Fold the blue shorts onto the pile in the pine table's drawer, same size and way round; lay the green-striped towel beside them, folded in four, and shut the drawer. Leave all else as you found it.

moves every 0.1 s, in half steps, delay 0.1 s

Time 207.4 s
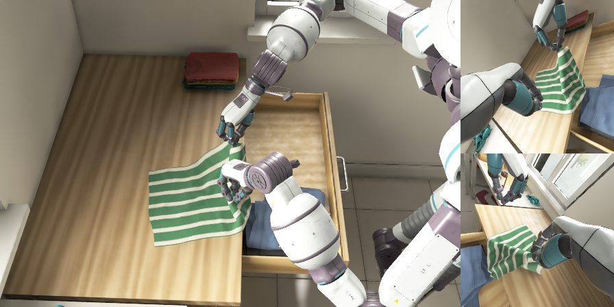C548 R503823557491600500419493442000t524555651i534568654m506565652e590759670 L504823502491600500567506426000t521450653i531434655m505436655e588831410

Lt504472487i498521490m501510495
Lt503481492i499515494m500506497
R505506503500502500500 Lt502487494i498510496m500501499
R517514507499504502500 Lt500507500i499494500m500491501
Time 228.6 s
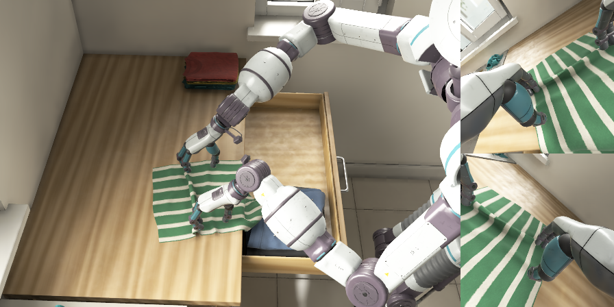C548 R476872572501600500401501484069t521514653i530603655m506603655e579782655 L487872516499600500599501517064t521484654i530399655m505399655e596848444

R530500503500506500500 L518500505500506500500
R530502503 L518500505
R526502503500504500500 L515500506500504500500
R515506502 L510506503
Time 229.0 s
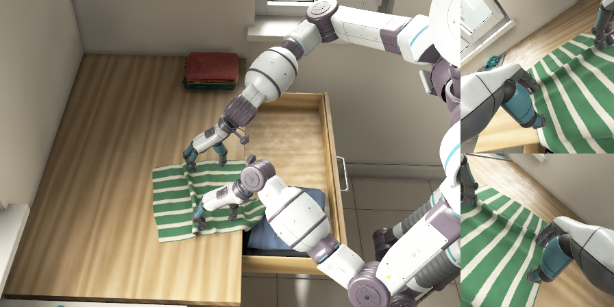C548 R482872573501600500401501488076t521510653i530606655m506606654e582782658 L490871517499600500599501513072t521488654i530396655m505396655e597849442

R506512501 L504514500
R502518501 L501518498
R500518500 L500516500
R500514500 L500512500
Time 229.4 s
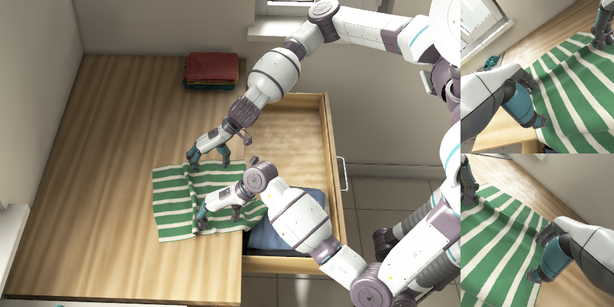C548 R484874573501600500401501489076t521510653i530606655m506606654e583783659 L492873517499600500599501512072t521488654i530396655m505396655e599850441

R500510500 L500510500
R500506500 L500506500
hold
L500506500
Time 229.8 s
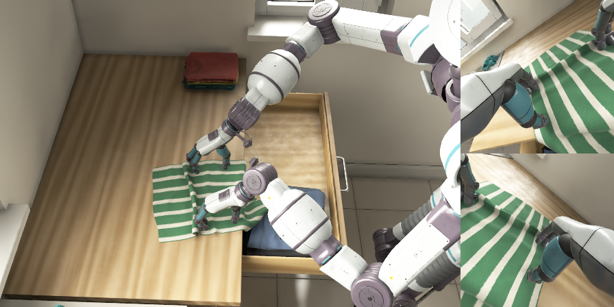C548 R484875573500600500401500489076t521510653i530606655m506606654e583784658 L492875517499600500599501512072t521488654i530396655m505396655e599850441

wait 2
Ri499500500 Lm501500500
Rt500503500 L498506499t500498500
R498506499t500508500i500496500m500498500 Lt500493500i500504500m500502500
R496506500t501517499i500490500m500495500 L496506500t501483498i500510499m500505499
R494506499t502527497i500483499m500491499 L494506499t502471496i499516498m500509498
R493506501t502533494i500478497m500487498 L491506500t502466493i499520497m500512498
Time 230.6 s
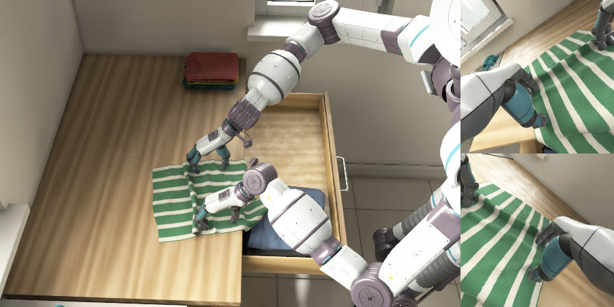C548 R483875573500600500401500489066t521517653i530602655m506604654e583785658 L492875517499600500599501512064t521484653i530400654m506398654e599850441

R494506499i500482497m500488498 L491506500t501476495i500515498m500512499
R496504500t500508499i500490499m500490500 L494504499t500491499m500509500
R496502500t499496502i500499501 L496502500t499504503i500501501
R496502500t499492503i500502501m500498501 L496502500t499507503i500498501m500502501
